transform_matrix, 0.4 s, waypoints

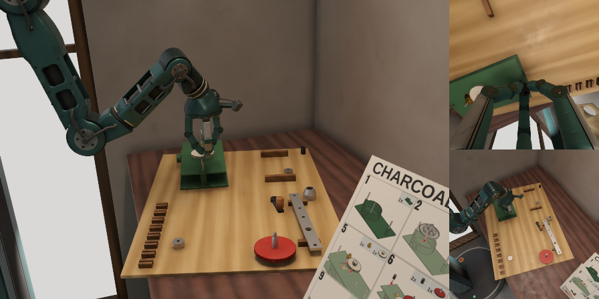R 448 -2 124, 1 -1 -100, -88 -47 0, 8, tips 0 -11 151, 13 7 152, -10 6 152. Base. Camera 241 -1107 562, 21 91 -37, 97 -25 -5
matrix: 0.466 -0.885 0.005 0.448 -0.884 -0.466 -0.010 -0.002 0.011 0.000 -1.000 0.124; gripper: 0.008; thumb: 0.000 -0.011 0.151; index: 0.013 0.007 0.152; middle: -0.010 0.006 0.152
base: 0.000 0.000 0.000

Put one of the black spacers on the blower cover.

matrix: 0.480 -0.877 -0.002 0.439 -0.877 -0.480 -0.001 0.013 0.000 0.002 -1.000 0.127; gripper: 0.000; thumb: 0.000 0.000 0.146; index: -0.003 -0.002 0.142; middle: 0.005 -0.003 0.142
